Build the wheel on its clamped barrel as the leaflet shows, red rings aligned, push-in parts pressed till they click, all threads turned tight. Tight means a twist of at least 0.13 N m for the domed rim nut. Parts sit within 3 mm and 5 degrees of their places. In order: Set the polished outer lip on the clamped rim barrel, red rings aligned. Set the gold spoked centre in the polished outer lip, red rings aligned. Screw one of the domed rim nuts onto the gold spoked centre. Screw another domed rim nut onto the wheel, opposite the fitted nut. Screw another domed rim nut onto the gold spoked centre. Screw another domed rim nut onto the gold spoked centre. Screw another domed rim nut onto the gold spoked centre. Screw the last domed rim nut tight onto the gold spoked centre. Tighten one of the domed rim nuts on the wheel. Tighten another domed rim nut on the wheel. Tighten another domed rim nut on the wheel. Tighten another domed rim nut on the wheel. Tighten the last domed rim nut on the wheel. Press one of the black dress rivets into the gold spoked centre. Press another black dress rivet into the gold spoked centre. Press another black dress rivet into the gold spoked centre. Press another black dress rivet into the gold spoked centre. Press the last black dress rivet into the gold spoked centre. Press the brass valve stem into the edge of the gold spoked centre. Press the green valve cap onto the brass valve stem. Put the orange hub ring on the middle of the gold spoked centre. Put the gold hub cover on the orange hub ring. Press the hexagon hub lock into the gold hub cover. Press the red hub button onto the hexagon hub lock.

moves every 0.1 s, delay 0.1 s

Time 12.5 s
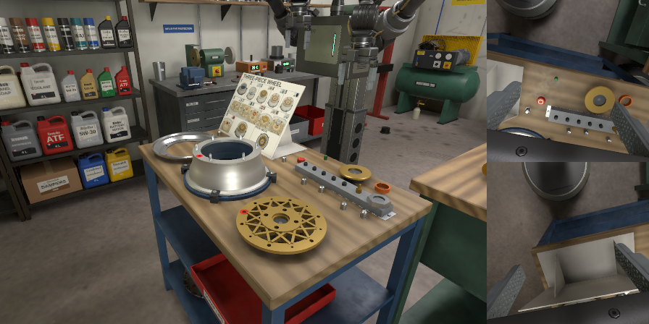C525 R558524602500600500555500416110e518447650 L596549513500600500555500416110e654454512

hold
L500498500
L500494500
L500488500
L500481501
L500476501
L500474501
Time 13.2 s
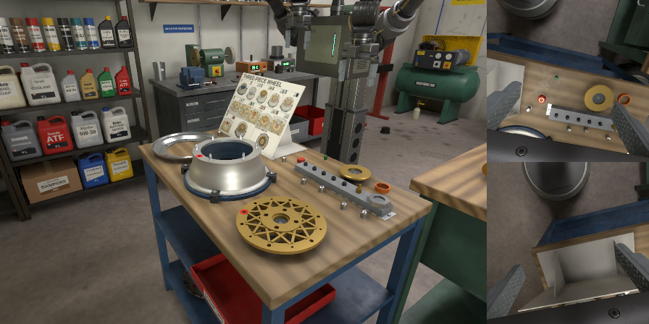C525 R558524602500600500555500416110e518447650 L596545513500600500555500416110e655452514

L500479500
L500485500
L500492500
hold
hold
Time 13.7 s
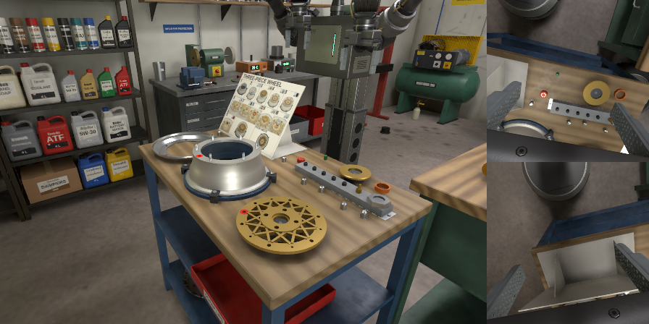C525 R558524602500600500555500416110e518447650 L596536513500600500555500416110e657447518

L500500500
B500500498
B500500492
B500500483
B500500475
L498500501 B500500467
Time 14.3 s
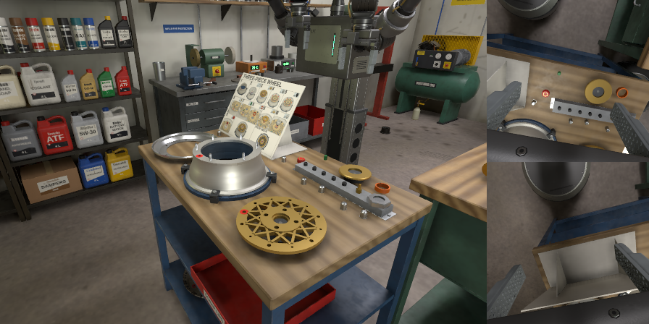C525 R558524603500600500553500415110e518447652 L594536513500600500553500415110e654447518

R499500502 B500500459
L498499501 B500500452
L499499501 B500500445
B500500438
B500500432
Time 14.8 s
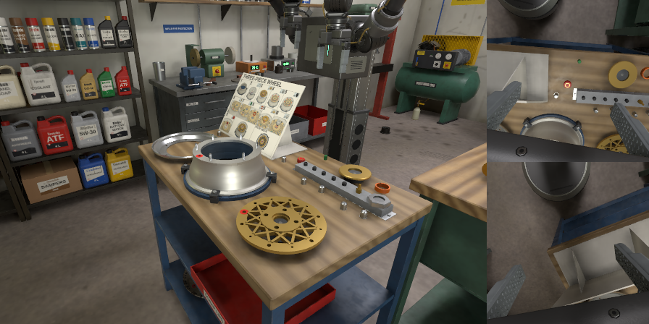C525 R552524612500600500541500409110e519447668 L575536518500600500541500409110e633447514

R499500501 L499500501 B500500428
B500500424
B500500419
B500500417
B500500415
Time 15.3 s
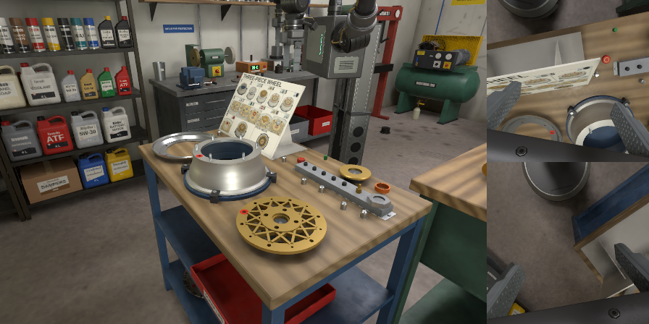C525 R544524631500600500517500401110e528447695 L543536534500600500517500401110e597447516

B500500413
B500500413
B500500413
B500500415
B500500417
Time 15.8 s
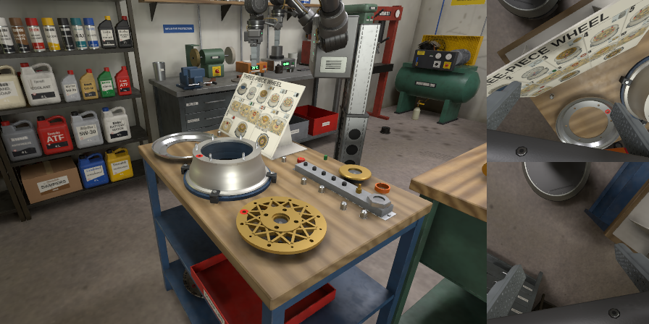C525 R542524658500600500483500402110e546447721 L508536567500600500483500402110e557447530

B500500420
B500500424
B500500427
B500500433
B500500440
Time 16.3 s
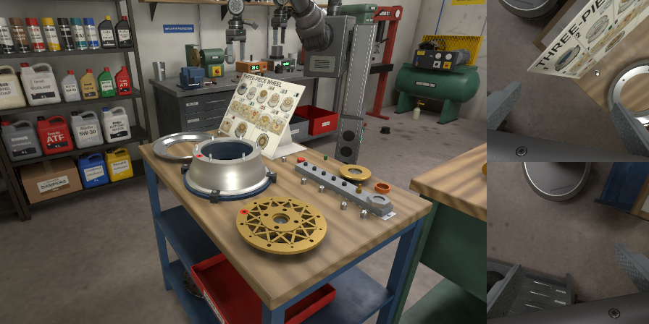C525 R547524678500600500458500409110e569447740 L491536599500600500458500409110e525447553

B500500446
B500500452
B500500460
L501500499 B500500469
B500500476
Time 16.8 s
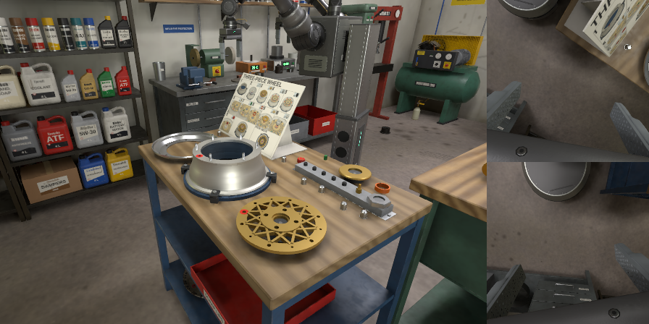C525 R555524694500600500439500421110e587447748 L483536629500600500439500421110e509447573

L500500498 B500500484
R500500498 L500500498
B505500498
B515500500
B527500500
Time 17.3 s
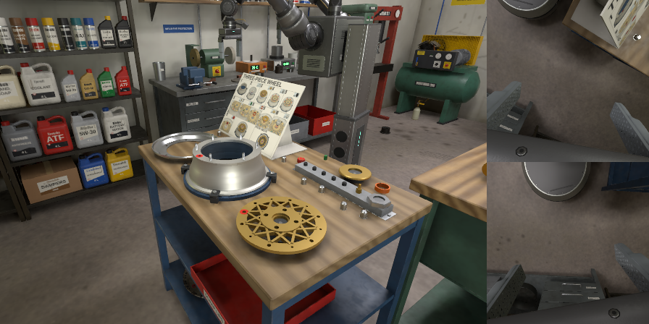C525 R557524697500600500435500424110e592447750 L482536635500600500435500424110e504447579

R496501504 B539500501
B550500500
L497501503 B559500500
B563500500
B566500500
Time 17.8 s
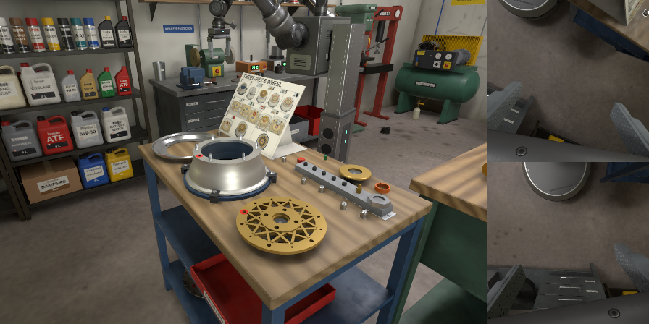C525 R540524711500600500435500424110e575447763 L466536649500600500435500424110e488447593

B567500500
B565500500
B559500499
B553500499
B543500500
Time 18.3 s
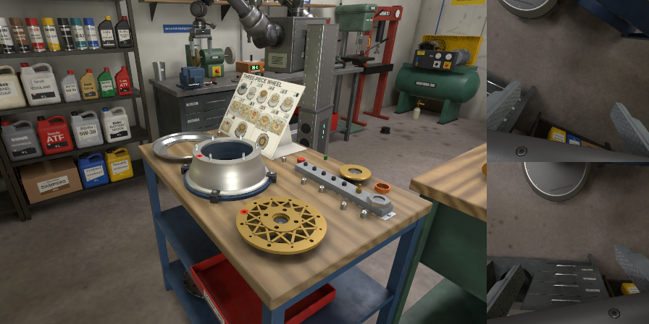C525 R514524733500600500435500424110e550447785 L439536672500600500435500424110e462447614

B532500500
B519500500
B509500501
B504500505
B507500513
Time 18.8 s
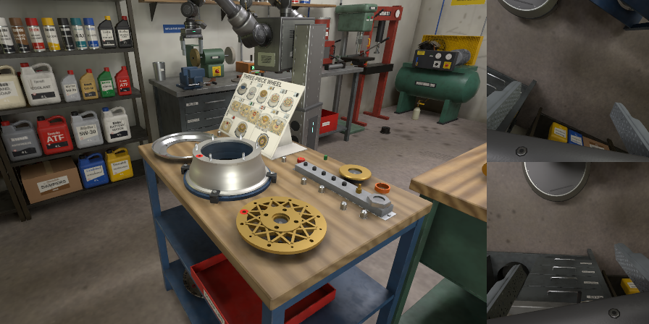C525 R503524743500600500435500424110e538447795 L428536681500600500435500424110e451447624

B514500522
B520501531
L496502501 B525501539
B530501546
B535502552
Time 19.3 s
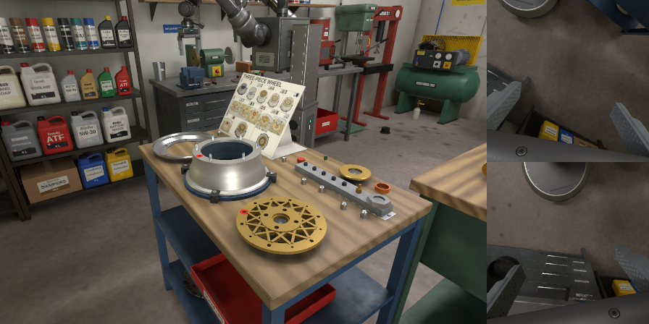C525 R493524742500600500442500418110e523447797 L424536673500600500442500418110e452447619

B539502561
R499500499 B543503567
L498501499 B546503570
L498501499 B549503575
B552504579
